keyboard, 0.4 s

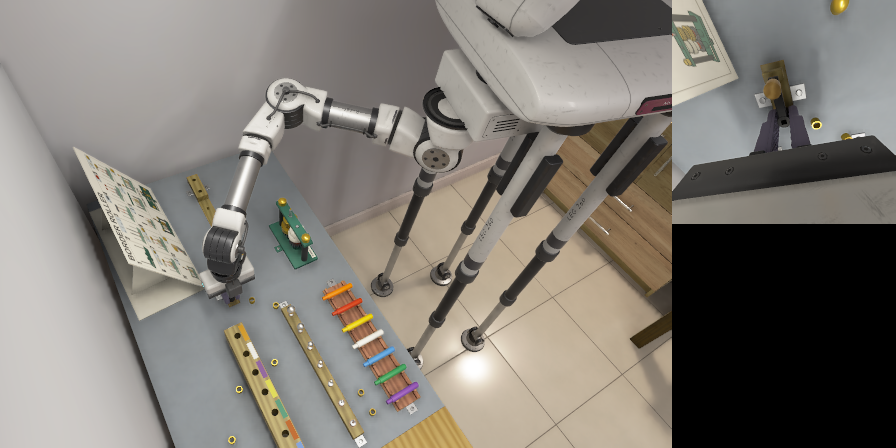R -154 1036 523, 0 100 0, 86 0 51, 15. Base. Camera 1056, 8 81 59, 100 -10 0

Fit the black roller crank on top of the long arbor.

> d5 r33 w8 q4 x15
